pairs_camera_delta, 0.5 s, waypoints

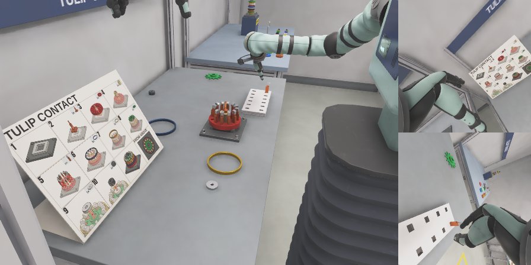R 274 -248 1275, 36 81 46, 7 -51 86, 7, tips 13 26 105, 13 53 105, 6 37 62. L -68 -177 417, -1 86 51, 99 9 -14, 81, tips 13 10 103, 18 -89 104, 3 -89 105. Base. Camera 563, 1 -86 -51

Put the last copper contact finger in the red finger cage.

R: position x=+50 y=-1 z=+79 rotation rx=-1.1 ry=+14.7 rz=+1.1 grip=+1 thumb thumb_x=+0 thumb_y=-1 thumb_z=+0 index index_x=+0 index_y=+0 index_z=+0 middle middle_x=+0 middle_y=+0 middle_z=+0 | L: position x=+0 y=+0 z=+1 | base forward=+0 left=+0 turn_left=+0.0
